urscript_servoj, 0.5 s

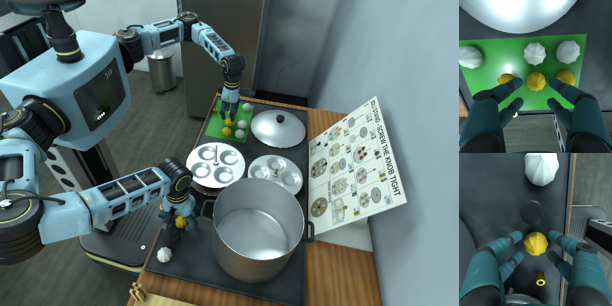R joints 105 52 -117 115 -88 73 60, 426 -199 831, 0 0 -100, -100 0 0, 38, tips 19 -27 131, 19 27 131, -19 27 131, -19 -27 131. L joints 90 68 -93 112 -92 86 -46, 440 290 864, 0 0 -100, 0 -100 0, 38, tips 19 27 131, 19 -27 131, -19 -28 131, -19 27 131. Torso joints 619. Base. Camera 630 -539 1556, -14 66 -74, 96 27 5
servoj([1.8265, 0.9061, -2.0385, 2.0003, -1.5346, 1.2694, 1.0494]) # right
rq_move(169) # right
set_thumb([0.019, -0.027, 0.131]) # right
set_index([0.019, 0.027, 0.131]) # right
set_middle([-0.019, 0.027, 0.131]) # right
set_ring([-0.019, -0.027, 0.131]) # right
servoj([1.5635, 1.1900, -1.6315, 1.9538, -1.6017, 1.5057, -0.8017]) # left
rq_move(168) # left
set_thumb([0.019, 0.027, 0.131]) # left
set_index([0.019, -0.027, 0.131]) # left
set_middle([-0.019, -0.028, 0.131]) # left
set_ring([-0.019, 0.027, 0.131]) # left
set_torso([0.619])
set_base([0.000, 0.000, 0.0000])

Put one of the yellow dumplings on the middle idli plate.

servoj([1.8184, 0.9063, -2.0419, 1.9977, -1.5438, 1.2604, 1.0495]) # right
rq_move(197) # right
set_thumb([0.019, -0.019, 0.131]) # right
set_index([0.019, 0.018, 0.131]) # right
set_middle([-0.019, 0.019, 0.131]) # right
set_ring([-0.019, -0.018, 0.131]) # right
rq_move(169) # left
set_ring([-0.019, 0.028, 0.131]) # left
